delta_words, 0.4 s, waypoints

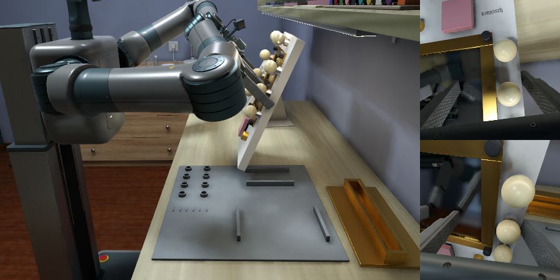R 150 246 991, 68 72 13, 4 14 -99, 116. L 166 249 1181, 65 72 -25, 21 14 97, 116. Base. Camera 512, -1 36 93, 100 3 0

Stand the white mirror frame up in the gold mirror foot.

R right 58 up 14 near 35 ccw 2 tipright 17 close 3 L right 56 up 15 near 60 tipnear 3 cw 3 tipright 17 close 4 B500500500
